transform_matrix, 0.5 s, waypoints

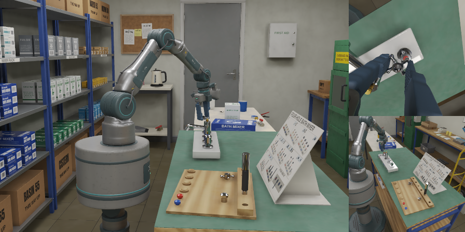R 446 491 145, 11 11 -99, 70 70 16, 39. Base. Camera 395 -1672 528, -6 98 -17, 100 6 0
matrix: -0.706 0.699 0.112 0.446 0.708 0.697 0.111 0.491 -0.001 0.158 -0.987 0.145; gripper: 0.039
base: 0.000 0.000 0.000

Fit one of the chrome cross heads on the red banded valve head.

matrix: -0.706 0.699 0.112 0.464 0.708 0.698 0.110 0.510 -0.001 0.157 -0.988 0.119; gripper: 0.030
base: 0.000 0.000 -0.001
